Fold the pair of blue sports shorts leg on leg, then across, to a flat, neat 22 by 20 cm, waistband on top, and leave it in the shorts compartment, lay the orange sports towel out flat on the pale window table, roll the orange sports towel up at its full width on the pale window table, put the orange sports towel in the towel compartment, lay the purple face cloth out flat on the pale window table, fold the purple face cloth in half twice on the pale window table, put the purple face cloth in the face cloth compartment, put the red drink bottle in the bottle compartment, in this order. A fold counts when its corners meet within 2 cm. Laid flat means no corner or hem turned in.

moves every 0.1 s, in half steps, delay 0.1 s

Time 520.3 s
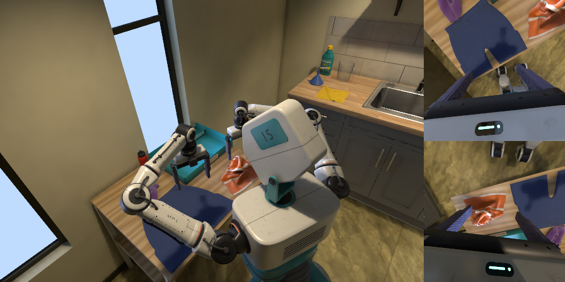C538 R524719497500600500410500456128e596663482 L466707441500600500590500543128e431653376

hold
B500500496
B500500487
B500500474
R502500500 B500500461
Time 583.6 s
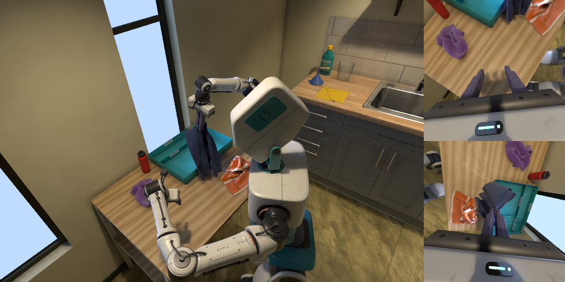C538 R473690516484598514427479565006e540652546 L438738439504589546600497496060e465687340

hold
hold
R487496475 L494500474500508498507
R476496451498500500500 L486500445502516499515e511508470
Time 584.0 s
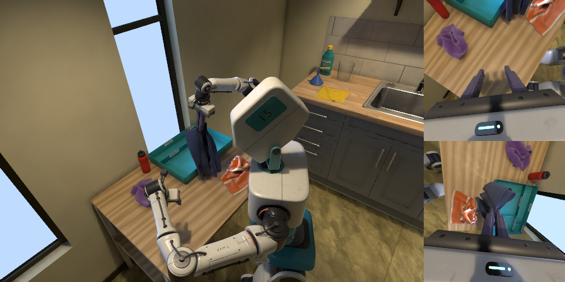C538 R472689516484598514427479565006e540652546 L438738439505589545600497495060e465687340

R471496440 L480502434502516500500e514504466
R472496442 L483504439502516500523
R476496445498500500500 L486502443502518499500
R478496444 L486504445500518498507
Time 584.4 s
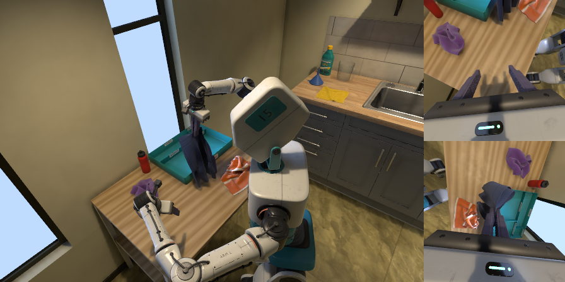C538 R466689503485598513427480565006e533647539 L434739425511588546598497482083e468689333

R479496442498500500500 L487506448500516500500
R481498442 L488504452500516500508
R484498443499500498500e473482459 L492504455500518500500
R486498443 L495506460500516500505
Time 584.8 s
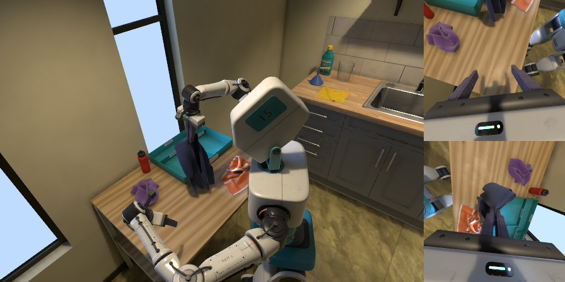C538 R462688490486598512426482565006e525644531 L432740414518588545595496469098e470691329

R487498442 L496508462502512500500
R489500442 L497508467502510499504
R489500442 L497508469502508499500
R491498442 L499508469502506500504
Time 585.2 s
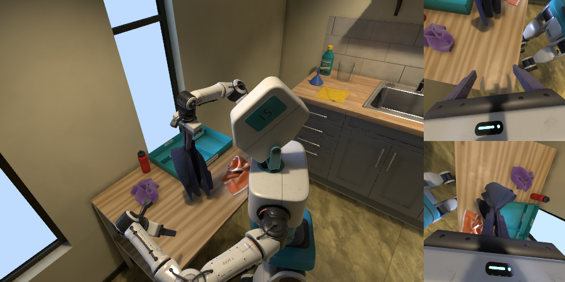C538 R459688477487598512426482565006e519641522 L431741406523587544592496460107e471693327

R493498441e489498477 L499510469502506500500e509498486
R494500439e484490455 L499512471502506500504
R494500439e485490447 L498512473502506500500
R496498437e487494450 L500514473502506500504
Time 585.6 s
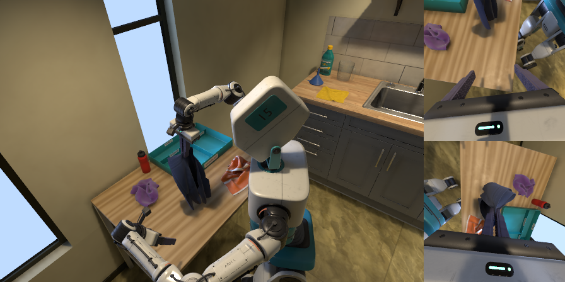C538 R457688464487598512426482565006e515639512 L430744399524586545590497456115e473693324

R497498440e486496454 L502514476502506500500
R497498440e487496452 L502514476502506499505
R500500438e489498450 L501514480502506499500
R502500437e491500451 L502518482502506500504
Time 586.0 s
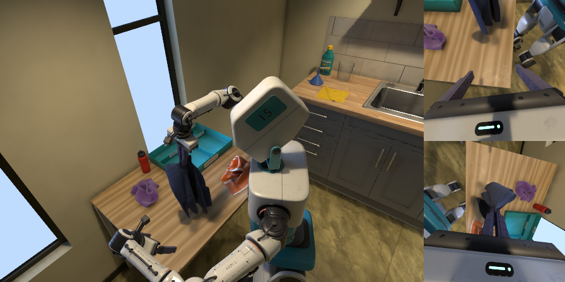C538 R457688450487598512426482565006e511638501 L431747393527585545588498452124e475695322

R504500437e493500449 L504518484500508500500
R505500442e494500454 L503516486500506500500
R502500466e496500472 L502510492
R500498490e500500492
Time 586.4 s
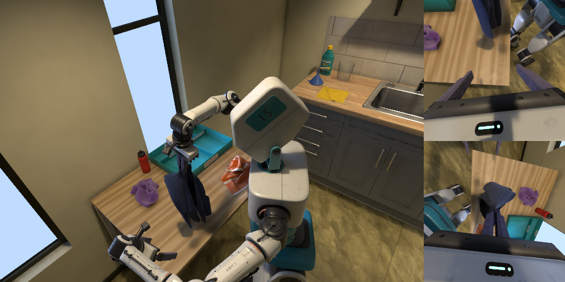C538 R458688437487598512426482565006e509638489 L431750390529585545585498448128e475697321

R500498500e502500500 L501500502500500500500
hold
hold
hold
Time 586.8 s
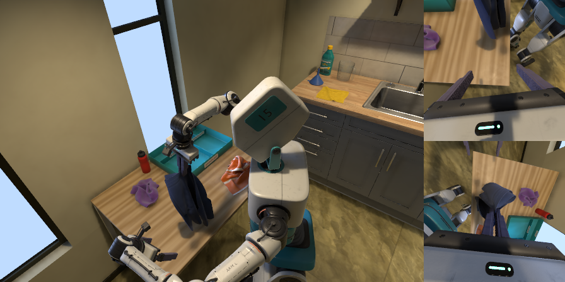C538 R458688437487598512426482565006e509638488 L431751390529585545585498448128e476697321

hold
hold
B496500500
B485500500
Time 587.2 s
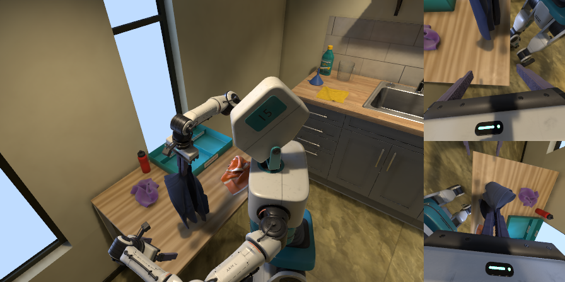C538 R458688437487598512426482565006e509638488 L431751390529585545585498448128e476697321

B470500499
B457500499
B448500499
B443500499
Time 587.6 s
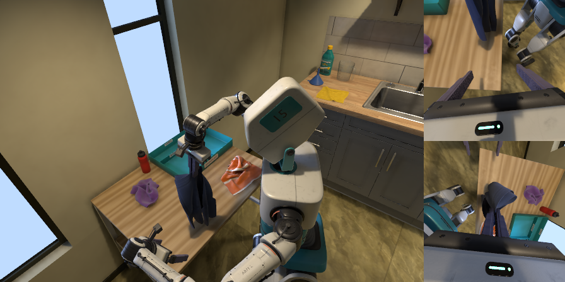C538 R472688434487598512426483565006e521638486 L446751388529584545585498447128e487697318

L500500498 B442500499
B445500499
B452500500
B463500500
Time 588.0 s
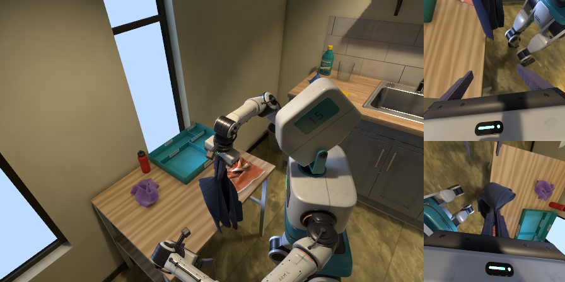C538 R497688429487598512427482565006e546638480 L470750382529585545585499447128e511697313

B476500499
B490500499
hold
hold
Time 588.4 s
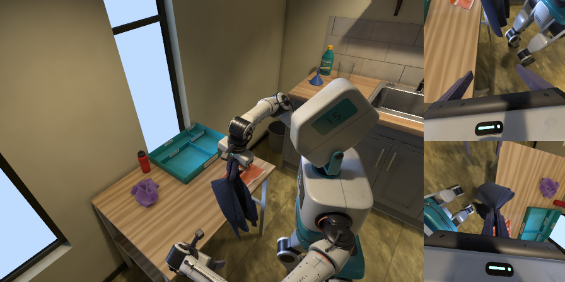C538 R506688427487598512427482566006e558638478 L479750380529585545585499447128e523697311

hold
hold
hold
hold
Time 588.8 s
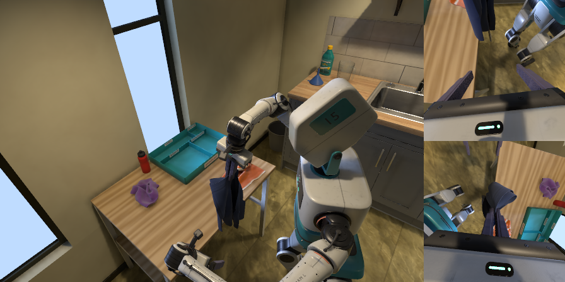C538 R505688427487598512427482566006e557638478 L479751381529585545585498447128e522697311

hold
hold
hold
hold
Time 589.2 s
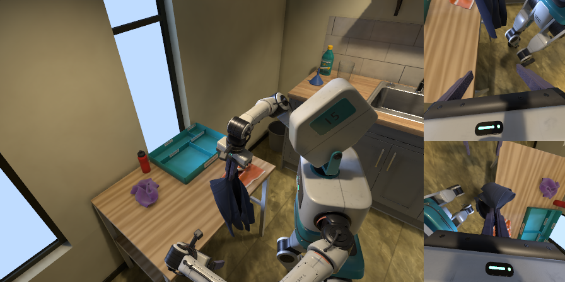C538 R505688427487598512427482566006e557638478 L479751381529585545585498447128e523697311

hold
hold
hold
hold
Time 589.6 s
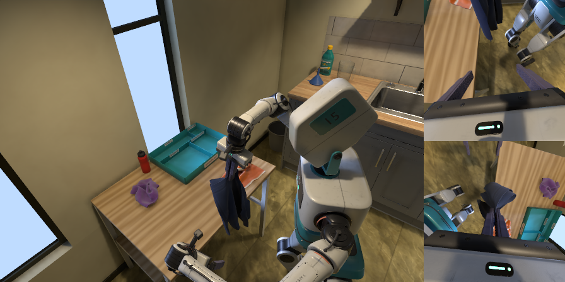C538 R505688427487598512427482566006e557638478 L479751381529585545585498447128e523697311

hold
R503526497499500498500
R505554495497500497500
R505564495497500497500
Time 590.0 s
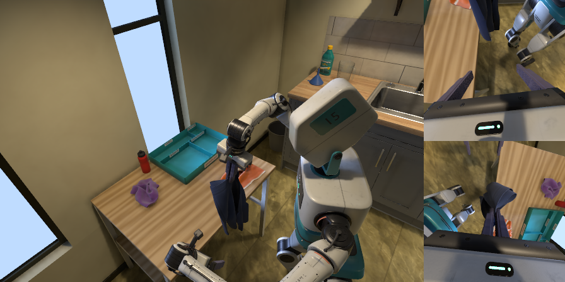C538 R506692426488599511426484566006e557639479 L479751381529585545585498447128e523697311

R505562495497500497500
R505562495497500495500
R505562495497500495500
R503562497497500497500
